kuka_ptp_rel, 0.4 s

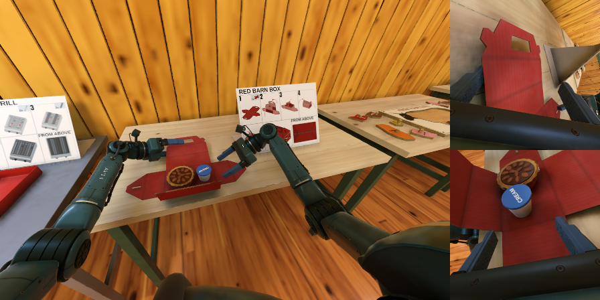R joints 41 21 -13 76 82 -95 114, 543 -139 866, 3 83 -56, 100 -4 -1, 90. L joints 55 5 -18 44 -103 60 -18, 702 38 876, 43 -82 -37, -45 -55 70, 110. Torso joints 319. Base. Camera 113 -24 1263, 78 -22 -59, -27 -96 0

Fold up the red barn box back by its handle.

R: PTP_REL {A1 0.17, A2 -0.88, A3 -0.68, A4 -0.96, A5 -0.77, A6 0.78, A7 -0.35}
L: PTP_REL {A1 0.06, A2 -0.02, A3 0.03, A4 -0.14, A5 0.03, A6 0.01, A7 -0.08}
L: GRIP(110.0)
